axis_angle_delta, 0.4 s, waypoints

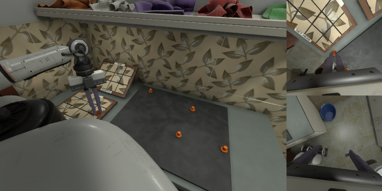R 419 -336 219, 0 0 -100, 0 -100 0, 128. L 177 516 80, -3 -25 -97, 100 -9 0, 12. Base. Head 56 38. Camera 118 72 477, 44 65 -62, 83 -56 0

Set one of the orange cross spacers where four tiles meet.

right position: 0.0 0.0 0.0
left position: -2.5 6.8 -1.7; rotation: 0.08 0.01 -1.00 6.1; gripper: 0.7
base: 0.0 0.0 0.0
